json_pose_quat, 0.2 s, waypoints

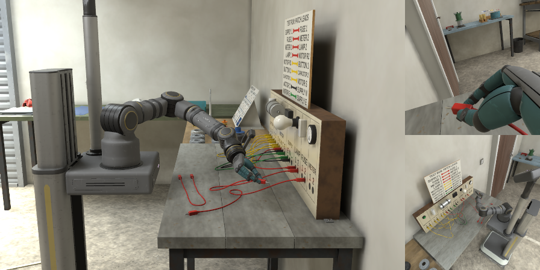R 512 -192 107, 71 -45 -54, -54 -84 0, 0, tips 14 31 104, 13 48 105, 4 34 54. Base. Camera 327 -1383 499, 1 98 -21, 100 -1 0
{"arm": {"position": [0.512, -0.192, 0.107], "rotation": [0.132, 0.843, -0.246, 0.460], "gripper": 0.000, "thumb": [0.014, 0.031, 0.104], "index": [0.013, 0.048, 0.105], "middle": [0.004, 0.034, 0.054]}, "base": [0.000, 0.000, 0.000]}

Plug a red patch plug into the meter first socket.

{"arm": {"position": [0.575, -0.166, 0.094], "rotation": [0.044, 0.874, -0.084, 0.477], "thumb": [0.017, 0.060, 0.088], "index": [0.019, 0.019, 0.088]}, "base": [0.000, -0.001, 0.000]}
